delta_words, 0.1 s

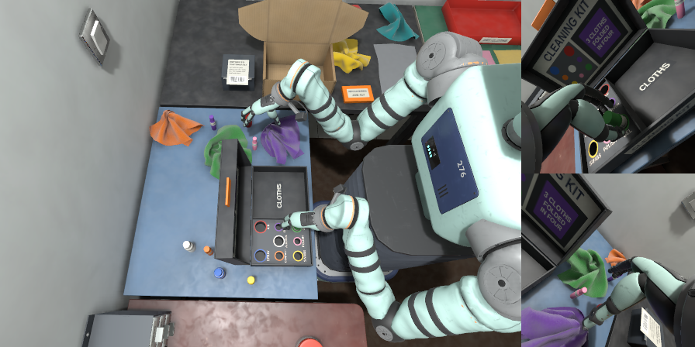R 16 718 465, 0 100 0, -100 0 -1, 81, tips 13 -10 103, 18 89 104, 3 90 105. L 120 804 179, 0 100 0, 100 0 1, 38, tips 13 -14 104, 18 -64 105, 3 -65 105. Base. Camera 870, 2 92 39, 100 -2 0

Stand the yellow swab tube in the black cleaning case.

R right 0 tipaway 0 L up 11 near 1 tipaway 0 close 1t499500500i500500500m500500500 B500500500
